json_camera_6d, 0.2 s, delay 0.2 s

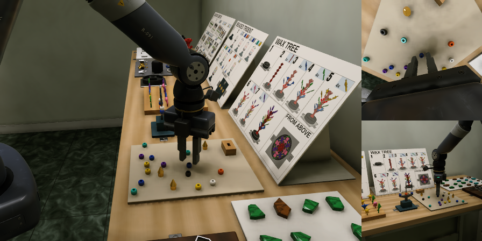R 21 89 704, 2 90 43, 89 18 -42, 24. Base. Camera 420, -1 -90 -43
{"arm": {"position": [0.021, 0.089, 0.704], "rotation": [0.457, -0.387, 0.800, 0.889, 0.183, -0.419], "gripper": 0.024}, "base": [0.000, 0.000, 0.000]}

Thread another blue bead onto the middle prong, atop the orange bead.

{"arm": {"position": [0.021, 0.101, 0.710], "rotation": [0.457, -0.387, 0.801, 0.889, 0.183, -0.420], "gripper": 0.024}, "base": [0.000, 0.000, 0.000]}
